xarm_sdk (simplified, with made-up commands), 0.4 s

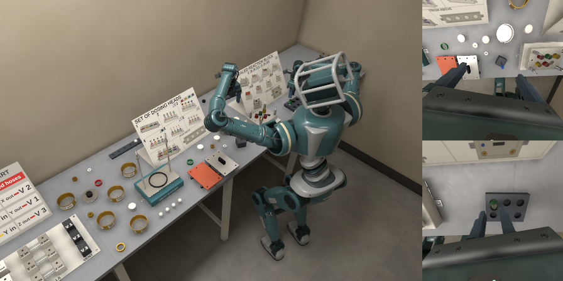R 471 -249 919, 0 1 -100, 43 -90 -1, 29. L 373 295 1110, 0 -1 -100, 0 -100 1, 110. Base. Camera -699 965 2094, 62 -33 -71, -47 -88 0
right.set_servo_cartesian([471.1, -248.6, 919.2, -179.7, -0.3, 25.3])
right.set_gripper_position(224)
left.set_servo_cartesian([372.8, 295.0, 1109.8, 179.4, -0.1, -0.2])
left.set_gripper_position(850)
base.move(0.0, 0.0, 0.0)

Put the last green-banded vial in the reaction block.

right.set_servo_cartesian([471.6, -251.0, 911.7, -179.8, -0.4, 25.3])
left.set_servo_cartesian([372.7, 295.1, 1109.8, 179.4, -0.1, -0.2])
